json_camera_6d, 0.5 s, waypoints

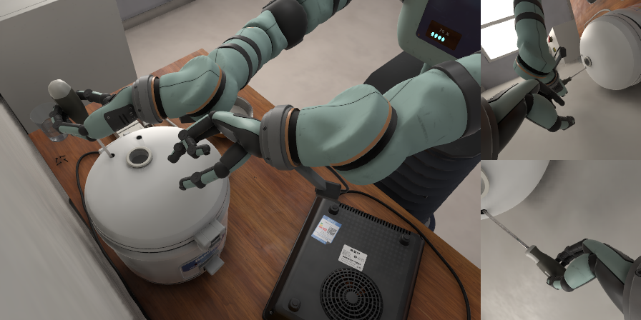R -245 -79 533, -83 -38 41, -54 74 -40, 23, tips 13 20 104, 20 56 106, 6 56 105. L -68 10 429, -81 56 16, 41 74 -54, 15, tips 13 -20 104, 13 -59 105, 5 -37 62. Camera 778, 1 -59 -80
{"right": {"position": [-0.245, -0.079, 0.533], "rotation": [0.156, 0.550, 0.820, -0.540, 0.743, -0.396], "gripper": 0.023, "thumb": [0.013, 0.020, 0.104], "index": [0.020, 0.056, 0.106], "middle": [0.006, 0.056, 0.105]}, "left": {"position": [-0.068, 0.010, 0.429], "rotation": [0.421, 0.374, 0.826, 0.407, 0.737, -0.541], "gripper": 0.015, "thumb": [0.013, -0.020, 0.104], "index": [0.013, -0.059, 0.105], "middle": [0.005, -0.037, 0.062]}}

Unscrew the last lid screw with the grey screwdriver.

{"right": {"position": [-0.244, -0.078, 0.535], "rotation": [0.156, 0.550, 0.821, -0.541, 0.743, -0.395], "gripper": 0.008, "thumb": [0.017, 0.038, 0.100], "index": [0.019, 0.046, 0.103], "middle": [0.005, 0.048, 0.102]}, "left": {"position": [-0.068, 0.010, 0.429], "rotation": [0.422, 0.373, 0.826, 0.406, 0.737, -0.541], "gripper": 0.015, "thumb": [0.013, -0.020, 0.104], "index": [0.012, -0.059, 0.105], "middle": [0.005, -0.037, 0.063]}}
